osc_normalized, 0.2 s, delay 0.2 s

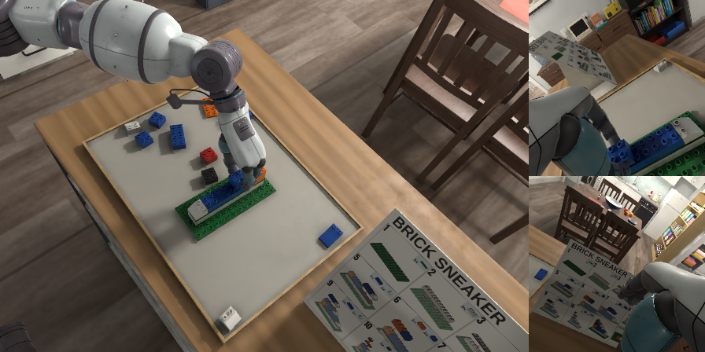R 671 -452 365, 0 0 -100, 100 0 0, 119, tips 21 -14 152, 30 130 154, 6 130 155. L 789 28 89, 0 -3 -100, -8 100 -3, 13, tips 22 -35 153, 24 -80 154, 9 -56 79. Base. Camera 506 -319 848, 37 36 -85, 82 -56 12

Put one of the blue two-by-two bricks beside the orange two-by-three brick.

[0.000, 0.000, 0.000, 0.000, 0.000, 0.000, -1.00, 0.000, 0.000, 0.000, 0.000, 0.000, 0.000, 0.000, 0.000, 0.000, -0.001, 0.003, -0.004, -0.001, -0.009, 0.000, 1.00, 0.000, 0.000, 0.000, 0.000, 0.000, 0.000, 0.000, 0.000, 0.000, 0.000, 0.000, 0.000]
